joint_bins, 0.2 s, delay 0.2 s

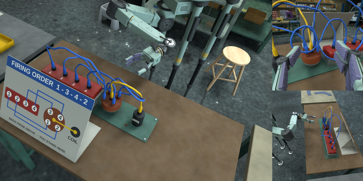R joints 3 109 -89 134 24 -107 -76, 594 401 1045, 93 36 -8, 36 -93 0, 77. Torso joints 593. Base. Camera 940 1063 1742, -33 -56 -76, -92 36 13

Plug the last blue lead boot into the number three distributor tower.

128 128 128 128 128 128 128 170 128 128 128 128
